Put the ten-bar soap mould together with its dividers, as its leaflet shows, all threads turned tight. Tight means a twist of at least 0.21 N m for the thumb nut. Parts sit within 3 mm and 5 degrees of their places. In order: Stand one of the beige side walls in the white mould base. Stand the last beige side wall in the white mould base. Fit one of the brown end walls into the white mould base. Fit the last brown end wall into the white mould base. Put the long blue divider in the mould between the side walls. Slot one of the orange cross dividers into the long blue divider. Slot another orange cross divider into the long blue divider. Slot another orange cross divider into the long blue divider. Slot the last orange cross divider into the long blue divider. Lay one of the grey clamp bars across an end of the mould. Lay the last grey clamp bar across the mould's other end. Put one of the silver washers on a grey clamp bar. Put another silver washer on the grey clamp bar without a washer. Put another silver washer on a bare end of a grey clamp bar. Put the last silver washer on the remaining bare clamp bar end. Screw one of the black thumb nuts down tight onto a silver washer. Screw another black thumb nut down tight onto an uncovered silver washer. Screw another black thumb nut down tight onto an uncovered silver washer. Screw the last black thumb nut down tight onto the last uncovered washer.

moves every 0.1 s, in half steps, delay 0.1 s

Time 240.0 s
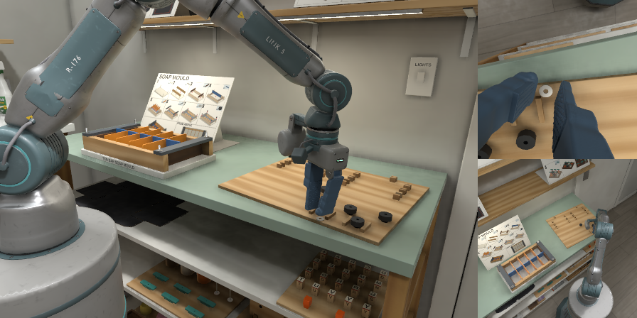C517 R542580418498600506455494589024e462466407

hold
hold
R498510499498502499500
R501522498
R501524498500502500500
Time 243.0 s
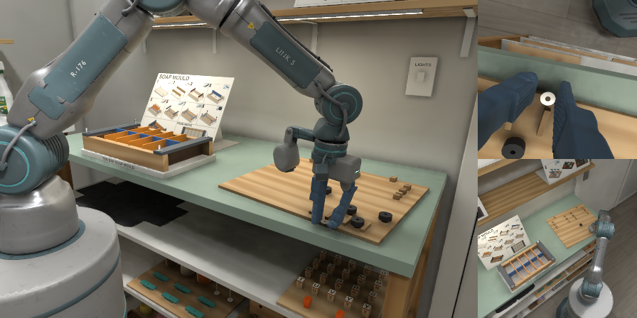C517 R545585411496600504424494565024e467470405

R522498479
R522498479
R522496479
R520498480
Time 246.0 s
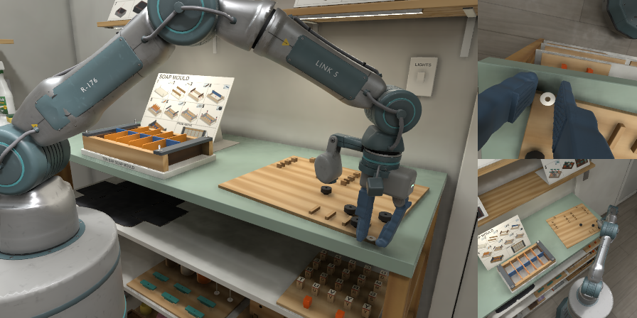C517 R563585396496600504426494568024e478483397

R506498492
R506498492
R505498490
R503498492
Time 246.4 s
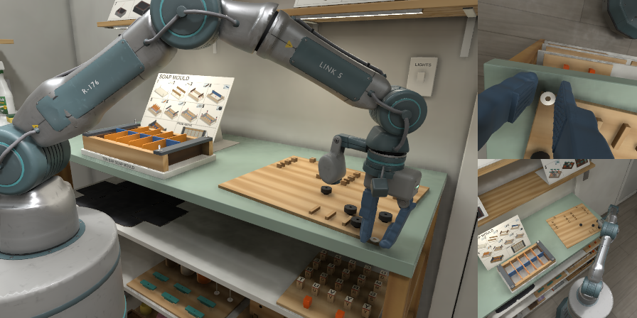C517 R565585394496600504426494567024e479484397

R502498493
R502498496
hold
hold
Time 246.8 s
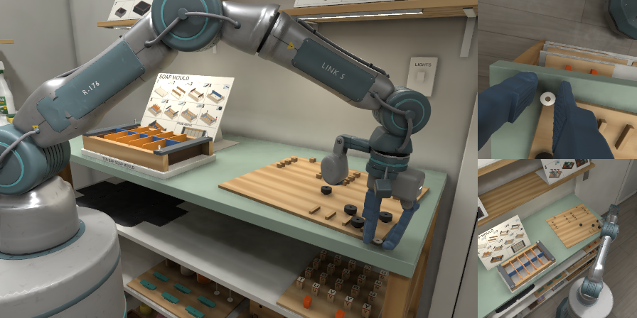C517 R565585393496600504426494567024e480485396

hold
R497484500
R496472501501496499500
R496470498503476503500
R497480494505454506497
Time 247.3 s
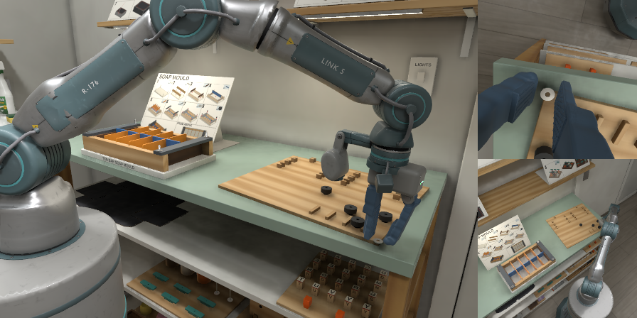C517 R565581394496600505422494563024e479484396

R502492493506440511497
R502498492506434513500
R501500493503426514500
R500500489503422514500
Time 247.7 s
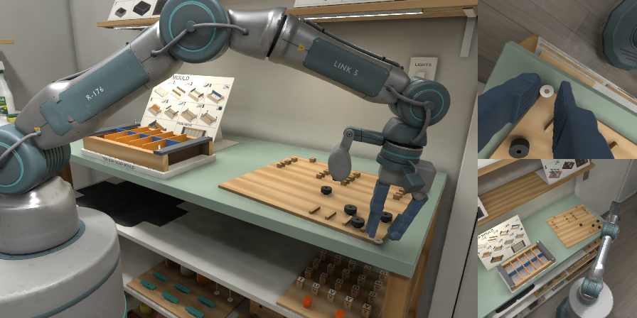C517 R566581392485599504403485521021e484491396

R500500492501436512500
R499500492499458508500
R498498496500480504500
R496496498500492502500
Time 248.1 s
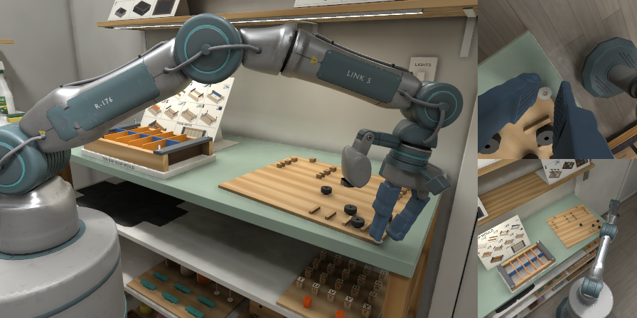C517 R567581391479598498403478489021e487497397

hold
hold
R497512496
R495526491
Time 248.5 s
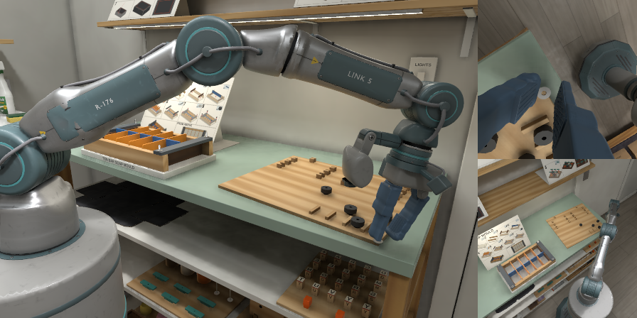C517 R566581391478597498403478487021e488498397

R495530493
R496518498
R498506504
R498500504
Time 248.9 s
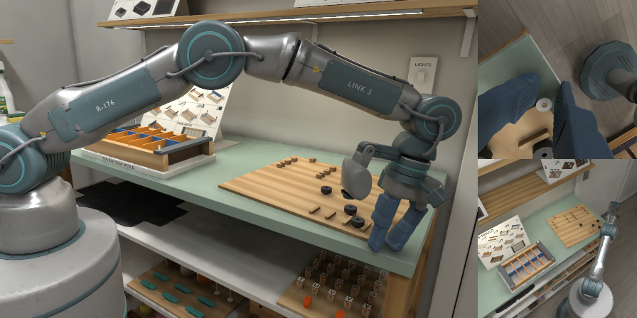C517 R566587390478597498403478487021e489499397

R499500504
R498502502
R498500502
hold
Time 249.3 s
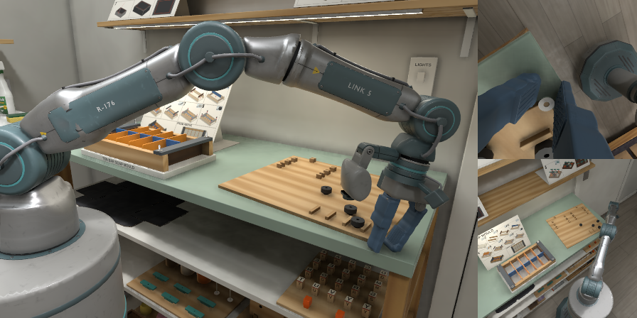C517 R566587391478598498403478487021e489499397

R496498499500500500493
hold
hold
hold
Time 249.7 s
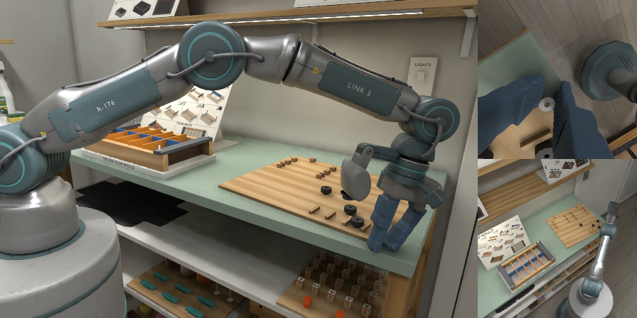C517 R566587391478597498403478487016e489499397

R498496500
R496486499500500500497
R496474499
R496472499
R498478500
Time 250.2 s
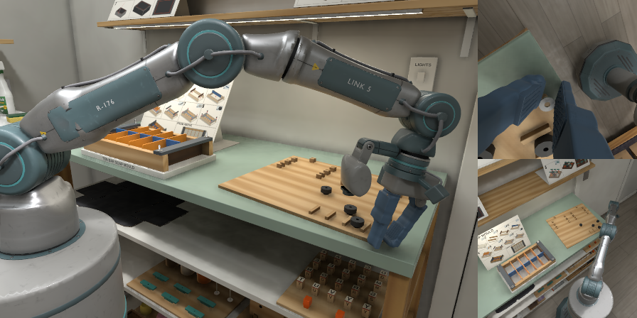C517 R566584391478598497403478487016e488498397

R498488500
hold
hold
R496488498
R494480501
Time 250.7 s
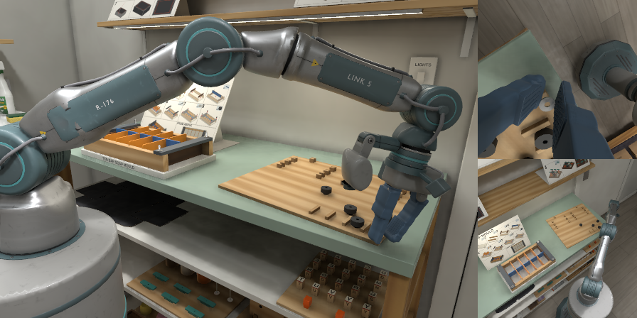C517 R566582391478597497403478487016e488498397

R475472521
R454470547
R432470572
R418474586
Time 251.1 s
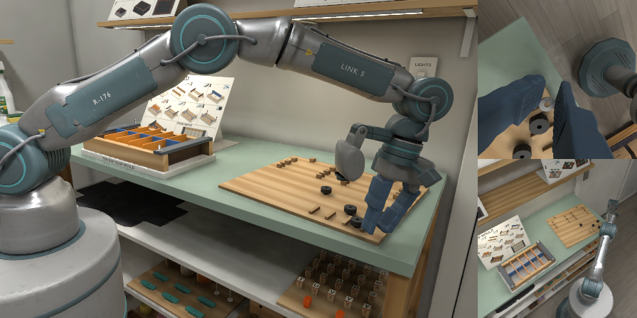C517 R562578395478597497403478487016e484491399

R411480594
R411480593
R413480594
R413480594
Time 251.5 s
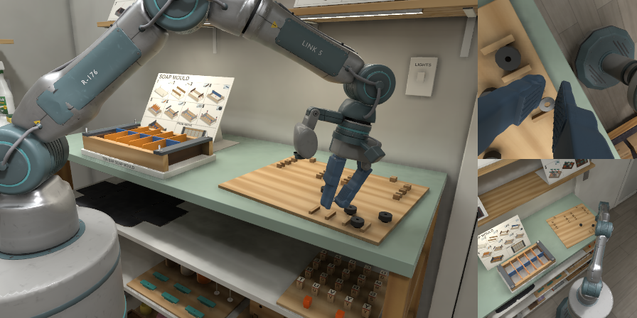C517 R543574416478598497403478487016e469472410

R411480594
R411480593
R411480593
R413480594
